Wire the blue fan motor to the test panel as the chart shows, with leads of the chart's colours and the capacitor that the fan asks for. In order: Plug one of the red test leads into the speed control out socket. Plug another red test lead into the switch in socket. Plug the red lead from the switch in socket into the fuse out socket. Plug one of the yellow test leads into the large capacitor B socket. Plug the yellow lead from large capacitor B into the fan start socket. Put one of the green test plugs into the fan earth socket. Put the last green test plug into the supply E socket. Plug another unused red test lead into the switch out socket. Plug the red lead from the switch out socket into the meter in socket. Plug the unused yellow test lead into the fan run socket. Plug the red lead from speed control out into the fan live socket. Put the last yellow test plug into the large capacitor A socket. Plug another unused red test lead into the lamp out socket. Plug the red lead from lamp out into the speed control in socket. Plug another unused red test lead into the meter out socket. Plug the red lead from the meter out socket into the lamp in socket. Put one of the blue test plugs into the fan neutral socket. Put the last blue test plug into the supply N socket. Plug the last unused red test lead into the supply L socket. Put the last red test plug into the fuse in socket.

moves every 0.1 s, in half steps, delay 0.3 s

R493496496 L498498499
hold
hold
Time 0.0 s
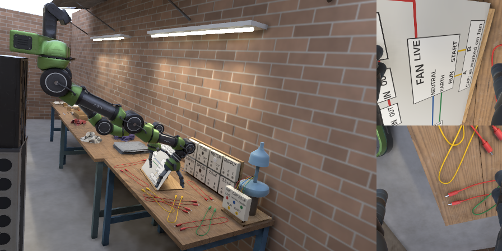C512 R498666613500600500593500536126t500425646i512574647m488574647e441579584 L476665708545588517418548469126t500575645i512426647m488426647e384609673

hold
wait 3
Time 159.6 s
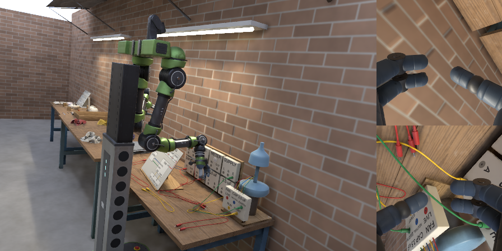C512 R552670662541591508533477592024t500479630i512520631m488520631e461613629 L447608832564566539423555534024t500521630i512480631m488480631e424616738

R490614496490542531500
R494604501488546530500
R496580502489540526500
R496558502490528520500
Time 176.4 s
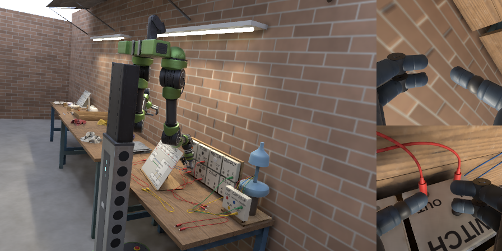C512 R524684763499584554441456568025t500479629i512520630m488521631e488614661 L447608832564566539424555534024t500521630i512480631m488480631e424616738

R552376419525522487500
R558382406520528487500
R560398391513532490500
R562414381508536491500
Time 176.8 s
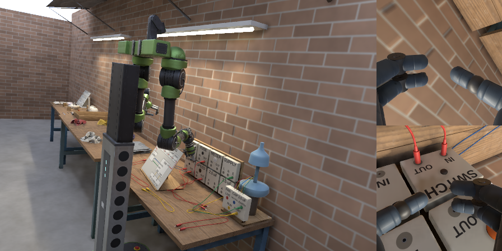C512 R529664755510574566443450565025t500479629i512520630m488521631e484616646 L447608833564566539424555534024t500521630i512480631m488480631e424616738

R560438368499540494500
R558458360493544496500
R552482354487546502500
R546504350482548503500
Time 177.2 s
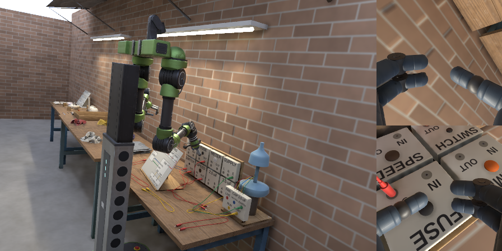C512 R539648737526568568451448570025t500479629i512520630m488521631e478616634 L447608832564566539423555534024t500521630i512480631m488480631e424616738

R538526350479548508500
R531544350475548510500
R524560355473546514500
R517574358472544515500
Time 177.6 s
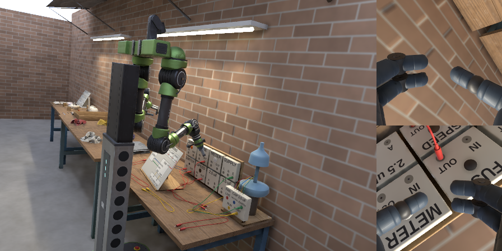C512 R548645713541573555471453584025t500479629i512520630m488521631e472614627 L447608832564566539423555534024t500521630i512480631m488480631e424616738

R510586365471542520500
R504596371470540522500
R498604381471536524500
R494610388472534527500
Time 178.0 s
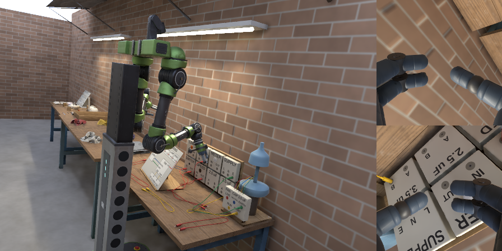C512 R553655689546583532497465594025t500479629i512520630m488521631e467613626 L447608832564566539423555534024t500521630i512480631m488480631e424616738

R493618397472534530500
R494622407471532532500
R499620425472528534500
R505610447475522534500
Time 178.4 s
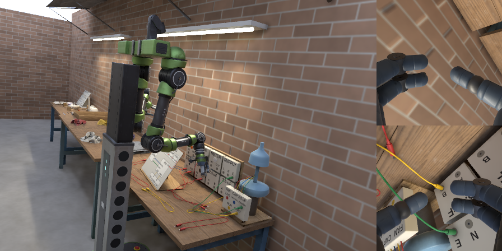C512 R552672669538592509521482596025t500479629i512520630m488521631e466614630 L447608832564566539423555534024t500521630i512480631m488480631e424616738

R509588470480514528500
R510562487487506520500
R507534497493502512500
R503514499
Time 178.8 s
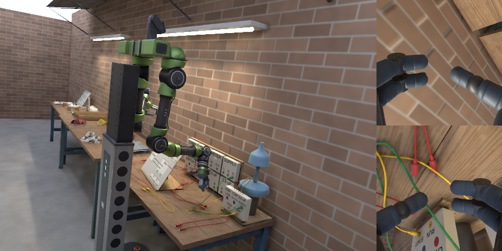C512 R552692657520597490537502593025t500479629i512520630m488521631e477616638 L447608832564566539423555534024t500521630i512480631m488480631e424616738

hold
hold
hold
hold
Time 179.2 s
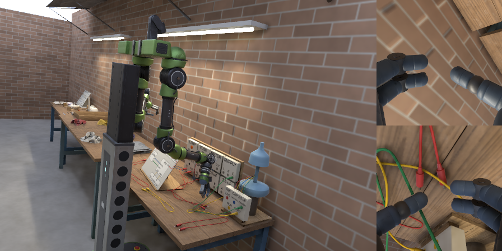C512 R553698656513598486538509592025t500479629i512520630m488521631e482616641 L447608832564566539423555534024t500521630i512480631m488480631e424616738

R497510501503496499500t500501500m500499500
R494520501506492499500t500504498i500497499m500497499
R490528501508488498500t500501500i500499500m500499500
R489528503509488496500t500504498i500497499m500497499
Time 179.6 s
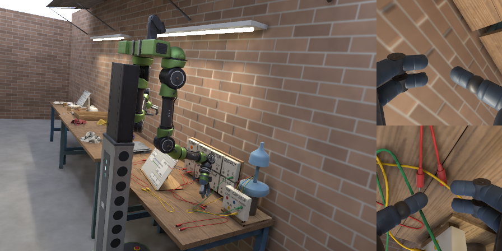C512 R553698656513598486538508592025t500479629i512520630m488521631e482616641 L447608832564566539423555534024t500521630i512480631m488480631e424616738

R489530503509486496500t500501501i500498500m500498500
R489530503509488496500t500502499m500498499
R492530502507490497500t500500502i500499501m500499501
R496528500t500502499i500498499m500498499
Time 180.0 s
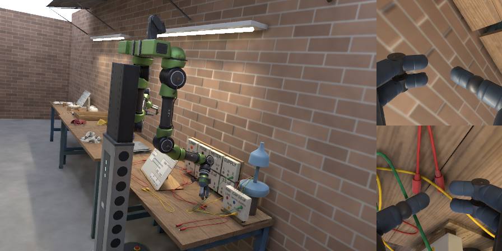C512 R552703657515598491532504594019t500482628i512518630m488518630e479616640 L447608832564566539423555534024t500521630i512480631m488480631e424616738

R498528499503498499500t500499501i500500501m500501501
R499526497m500500501
R501520498t500499501m500500501
R501514498
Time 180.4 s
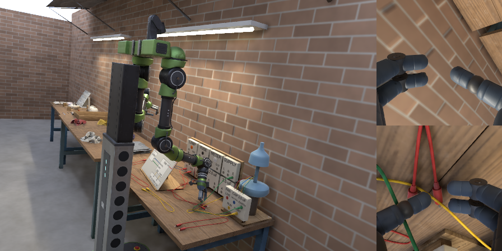C512 R551708657517598495528501596016t500483629i512516630m488516630e479616639 L447608832564566539423555534024t500521630i512480631m488480631e424616738

R506508499
R512504500
R517502503
R519500507
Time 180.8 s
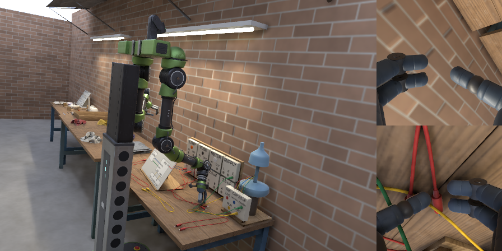C512 R551711658516599495528500596018t500482629i512517631m488517631e480616640 L447608832564566539423555534024t500521630i512480631m488480631e424616738

R517500510
R515500514
R510502518
R509500520
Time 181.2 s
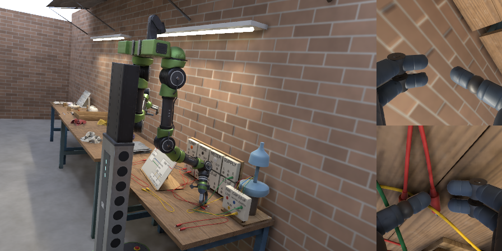C512 R554711658516599495528500596018t500482630i512517631m488517631e483616642 L447608832564566539423555534024t500521630i512480631m488480631e424616738

R504500512
R501500503
R498504496
R497508493
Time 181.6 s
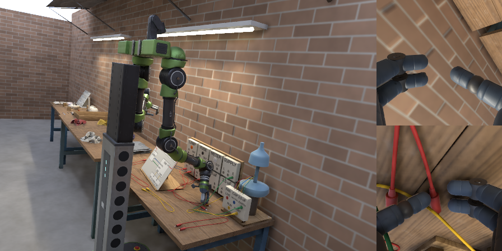C512 R556712661516599495528500596018t500482630i512517631m488517631e486616643 L447608832564566539423555534024t500521630i512480631m488480631e424616738

R497510493
R499506494
hold
hold
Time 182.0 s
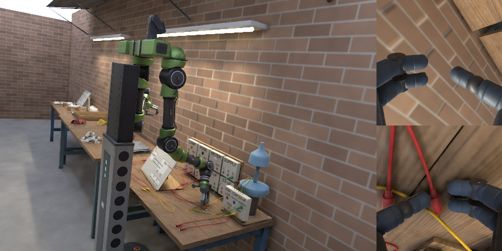C512 R556712661516599495528500596018t500482629i512517631m488517631e486616643 L447608832564566539423555534024t500521630i512480631m488480631e424616738

hold
R498498496
R500492496500498500500
R504490493498482499500
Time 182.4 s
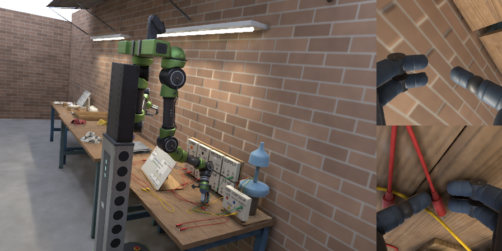C512 R556713661516599495528500596017t500482629i512517630m488517631e486616643 L447608832564566539423555534024t500521630i512480631m488480631e424616738

R511492490498470499500
R508502491498470499500
R506510494501482498500
hold
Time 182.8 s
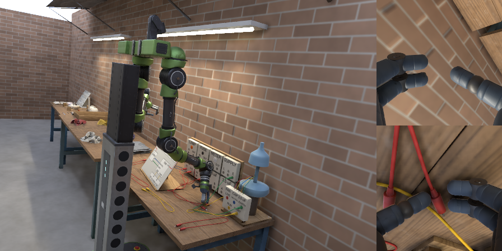C512 R557712660517599496521500598018t500482629i512517631m488517631e485616643 L447608832564566539423555534024t500521630i512480631m488480631e424616738

R501506498
hold
hold
Rt500504500i500496500m500495499
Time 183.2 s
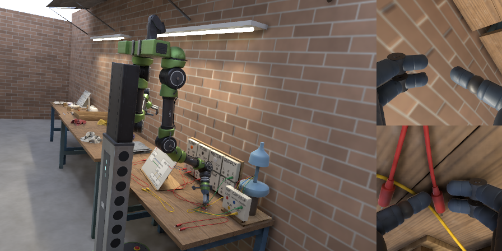C512 R558713660517598498513500599017t500482629i512517630m488517631e484616642 L447608832564566539423555534024t500521630i512480631m488480631e424616738

Rt500505500i500495500
Rm500495500
Rt500504501i500496501m500495501
Rt500499501i500496501m500501501
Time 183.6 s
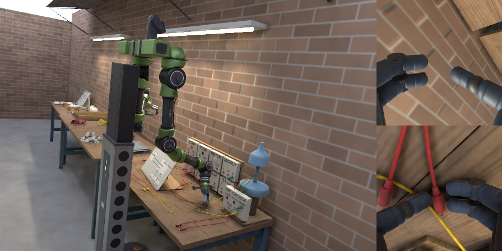C512 R558713660518598498513500599011t500485629i512514630m488513630e484616642 L447608832564566539423555534024t500521630i512480631m488480631e424616738

Ri500496501m500501500
Rt500501500i500501500m500499499
Rt500510495i500494497m500491496
Rt500518487i500488492m500485491
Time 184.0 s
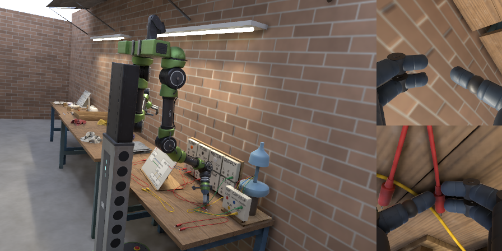C512 R558713660518598498513500599008t500486629i512510630m488513631e484616642 L447608832564566539423555534024t500521630i512480631m488480631e424616738

Rt500522481i500483488m500480487
Rt500520484i500483489
Rm500481488
hold
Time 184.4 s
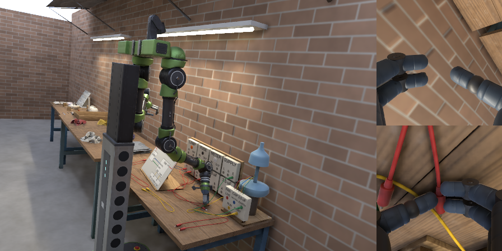C512 R558713660518598498513500599002t500492626i512510630m488511630e484616642 L447608832564566539423555534024t500521630i512480631m488480631e424616738

hold
R496496500
R493492503
R488490509
R482486515t500515490i500485492m500483490
R476480520t500512493i500488493m500486492
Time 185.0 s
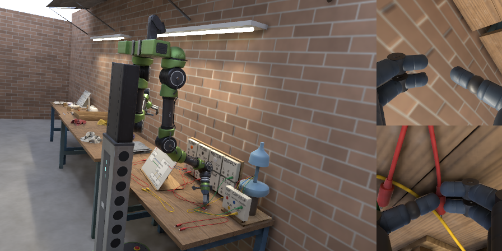C512 R557713660517598498513500599001t500492625i512510629m488511631e484616642 L447608832564566539423555534024t500521630i512480631m488480631e424616738

R474470524
R480454518506500494500
R489436510509498489500
R494416499514496485500
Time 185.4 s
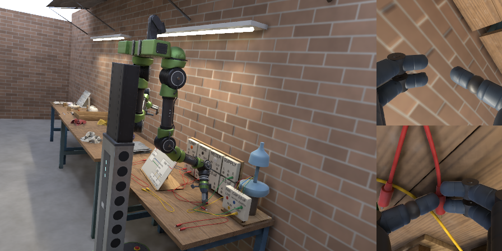C512 R555710663518598498513500599002t500491626i512509630m488511631e481616641 L447608832564566539423555534024t500521630i512480631m488480631e424616738

R496400495515494483500
R496386495517492484500t500514491i500487492m500485491
R496376502516488486500t500516489i500485491m500484490
R493374524516478489500t500517487i500483489m500482488
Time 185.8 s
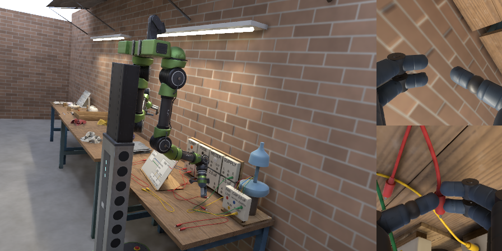C512 R553699665523597503511494599002t500491626i512509630m488511631e472615635 L447608832564566539423555534024t500521630i512480631m488480631e424616738

R487378548515468491500t500518486m500481488
R482390578512458491500
R479404600511452493500
R476422615508448495500
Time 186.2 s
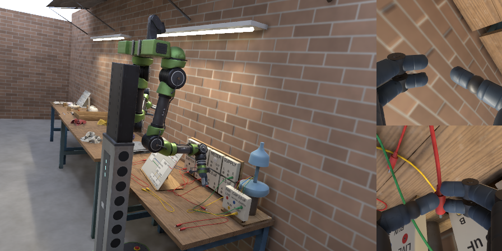C512 R552679666530594514502485599001t500492626i512509630m488511631e464613629 L447608832564566539423555534024t500521630i512480631m488480631e424616738

R476436624506448499500
R483458630501446506500
R491480633495446511500
R505512621486452519500
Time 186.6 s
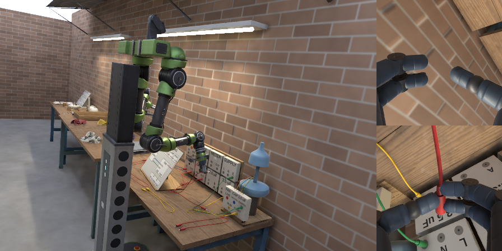C512 R549664683528592527475480595001t500492626i512509630m488511631e467614626 L447608832564566539423555534024t500521630i512480631m488480631e424616738

R517534602480460525500t500516489i500485491m500483489
R523544570478472524500t500514491i500487492m500485491
R523538542483484520500t500515489i500485491m500483490
R515526518t500517487i500483489m500482488
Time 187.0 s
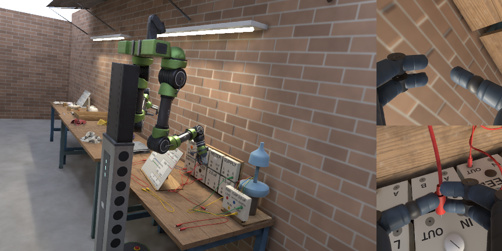C512 R548662704513595529451481585001t500492626i512509630m488511631e480616638 L447608832564566539423555534024t500521630i512480631m488480631e424616738

hold
R501504498499500502500
Rt500516488i500484490m500483489
Rt500513491i500487492m500485491
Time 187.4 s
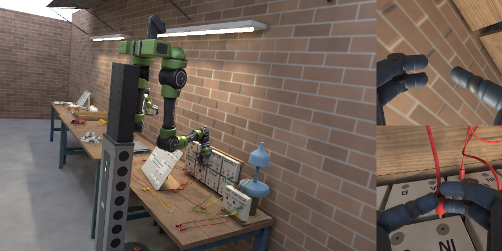C512 R551668712501598521444483581001t500491626i512509630m488511631e487616647 L447608833564566539423555534024t500521630i512480631m488480631e424616738

Rt500513492i500488493
R503498502501500498500m500486491
R512498507502498497500
R519498512503498495500
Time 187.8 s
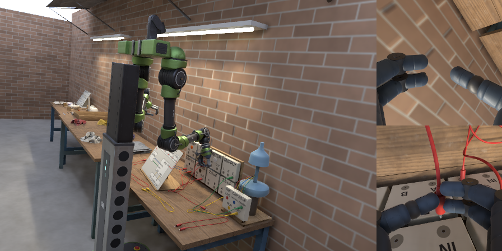C512 R551668712500598520444483581001t500491626i512509630m488511631e487616648 L447608832564566539423555534024t500521630i512480631m488480631e424616738

R524498515503498495500
R522498514
R519498512502500497500
R514498508
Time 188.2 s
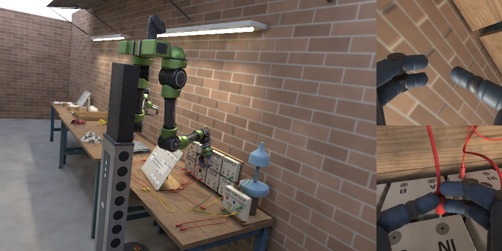C512 R553668713501598521444483581002t500491626i512509630m488511631e488615649 L447608832564566539423555534024t500521630i512480631m488480631e424616738

R512500507
R510498506
R511498505
R513498506
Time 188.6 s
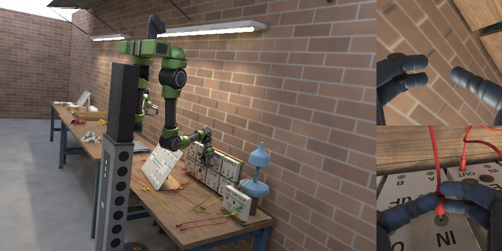C512 R556668716503598522443484581002t500491626i512509630m488511631e490615651 L447608832564566539423555534024t500521630i512480631m488480631e424616738

R516498508
R520498510t500514490i500486491m500485490
R521498511t500516488i500485490m500483489
R521498511t500518487i500483489m500481488
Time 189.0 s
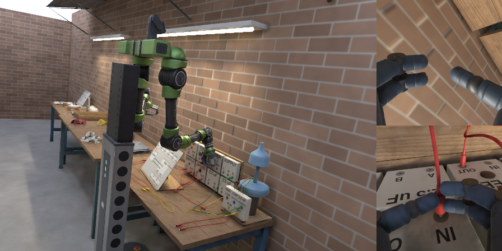C512 R558668717503598522443484581002t500491626i512509630m488511631e492615653 L447608832564566539423555534024t500521630i512480631m488480631e424616738

Rt500518486i500482488m500481487
hold
hold
hold
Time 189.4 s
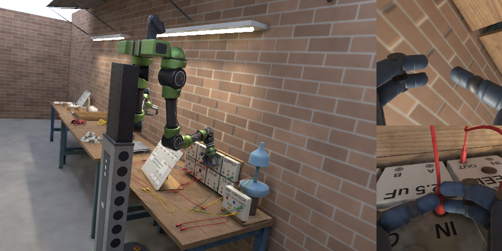C512 R560668718503598522443484581001t500492626i512509630m488511631e493614654 L447608832564566539424555534024t500521630i512480631m488480631e424616738

R506498501i500483489
R501498498t500512491i500489492m500487491
Rt500499500i500501498m500499497
R500500500t500489503i500510500m500508499
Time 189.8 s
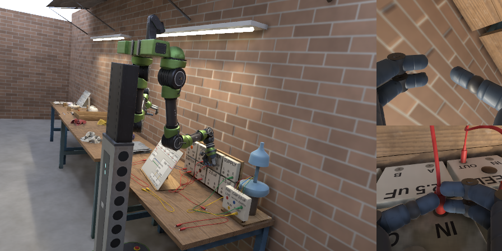C512 R560668718503598522443484581001t500492626i512509630m488511631e493614654 L446608832564566539424555534024t500521630i512480631m488480631e424616738

Rt500487504i500511501m500509500
R497500498t500487504i500510502m500509501
R491494492t500494502i500504501m500504501
R485490486t500499500m500501500
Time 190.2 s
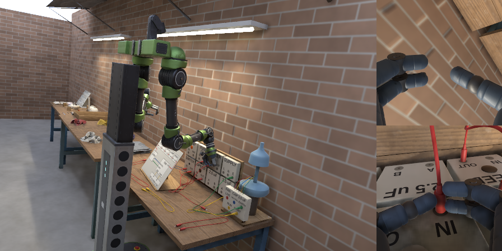C512 R560668718503597522443484581016t500483628i512516630m488516630e493614654 L447608833564566539423555534024t500521630i512480631m488480631e424616738

R481484481
R479480480
R483482485
hold
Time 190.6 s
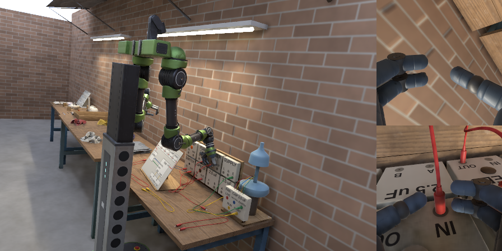C512 R559667717503597522443484581025t500478630i512521631m488520631e492615652 L447608832564566539423555534024t500521630i512480631m488480631e424616738

hold
hold
hold
R493484493504500498500
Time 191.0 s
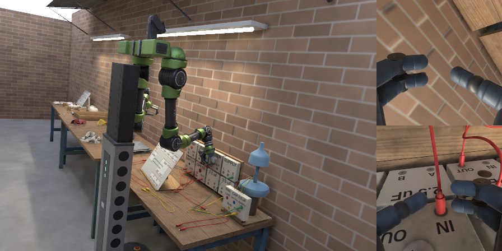C512 R557665715503597522443484581025t500478630i512521631m488520631e490615651 L447608832564566539423555534024t500521630i512480631m488480631e424616738

R484466488509498494500
R471440482515494488500
R458422481522488483500
R438408486523480481500
R423402492526472481500
